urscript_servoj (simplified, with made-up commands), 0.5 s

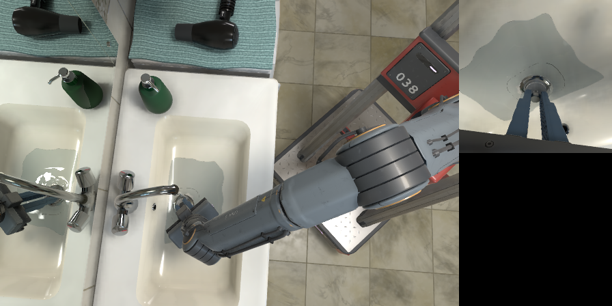R joints 17 45 96 -42 39 106, 658 -304 777, 0 -45 -89, 100 0 0, 16. Torso joints 568. Camera 590 -174 1853, -12 -15 -98, -76 65 0
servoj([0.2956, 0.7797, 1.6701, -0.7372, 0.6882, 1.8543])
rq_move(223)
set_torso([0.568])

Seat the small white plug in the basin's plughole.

servoj([0.2961, 0.7903, 1.6747, -0.7475, 0.6740, 1.8681])
rq_move(254)
